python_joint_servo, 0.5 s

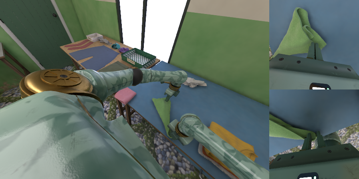R joints 66 8 -95 89 88 -93 -61, 377 35 795, 0 6 -100, -11 -99 -6, 19. L joints 66 23 -69 56 102 -106 -22, 547 215 814, -16 -2 -99, 98 9 -16, 2. Torso joints 344. Base. Head 52 49. Camera 112 62 1377, 41 52 -75, 78 -62 0
right.servo_j([1.146, 0.141, -1.655, 1.560, 1.528, -1.627, -1.060])
right.gripper.move(0.019)
left.servo_j([1.153, 0.398, -1.212, 0.969, 1.778, -1.855, -0.377])
left.gripper.move(0.002)
torso.move(0.344)
base.move(0.000, 0.000, 0.000)
head.move(0.902, 0.851)

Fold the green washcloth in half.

right.servo_j([1.142, 0.148, -1.660, 1.551, 1.538, -1.633, -1.069])
right.gripper.move(0.010)
left.servo_j([1.154, 0.396, -1.212, 0.965, 1.777, -1.855, -0.379])
left.gripper.move(0.000)
